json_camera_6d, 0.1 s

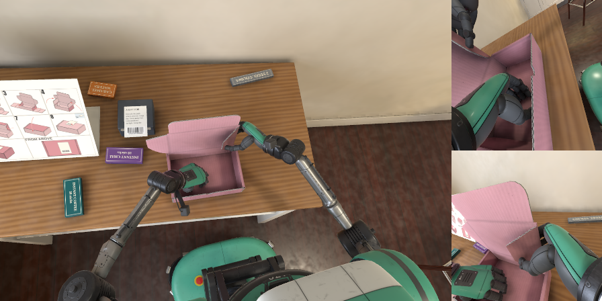R 2 -30 1025, -84 34 43, -24 -93 27, 32, tips 14 27 123, 21 72 125, 4 76 125, -13 74 122, -28 76 110. L -106 126 1101, -10 37 92, -84 46 -28, 25, tips 15 -27 124, 21 -66 125, 4 -67 124, -12 -68 122, -28 -70 109. Base. Camera 1105, 13 -32 -94
{"right": {"position": [0.002, -0.030, 1.025], "rotation": [-0.492, -0.126, -0.862, -0.239, -0.932, 0.272], "gripper": 0.032, "thumb": [0.014, 0.027, 0.123], "index": [0.021, 0.072, 0.125], "middle": [0.004, 0.076, 0.125], "ring": [-0.013, 0.074, 0.122], "little": [-0.028, 0.076, 0.110]}, "left": {"position": [-0.106, 0.126, 1.101], "rotation": [0.530, 0.806, -0.265, -0.842, 0.463, -0.276], "gripper": 0.025, "thumb": [0.015, -0.027, 0.124], "index": [0.021, -0.066, 0.125], "middle": [0.004, -0.067, 0.124], "ring": [-0.012, -0.068, 0.122], "little": [-0.028, -0.070, 0.109]}, "base": [0.000, 0.000, 0.000]}

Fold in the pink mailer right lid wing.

{"right": {"position": [-0.003, -0.033, 1.026], "rotation": [-0.493, -0.128, -0.861, -0.238, -0.931, 0.275], "gripper": 0.029, "thumb": [0.015, 0.027, 0.123], "index": [0.021, 0.070, 0.125], "middle": [0.004, 0.072, 0.125], "ring": [-0.013, 0.069, 0.122], "little": [-0.028, 0.070, 0.110]}, "left": {"position": [-0.111, 0.133, 1.115], "rotation": [0.534, 0.796, -0.284, -0.838, 0.455, -0.301], "gripper": 0.034, "thumb": [0.015, -0.028, 0.125], "index": [0.021, -0.067, 0.126], "middle": [0.002, -0.086, 0.131], "ring": [-0.012, -0.068, 0.122], "little": [-0.028, -0.070, 0.109]}, "base": [0.000, 0.000, 0.000]}
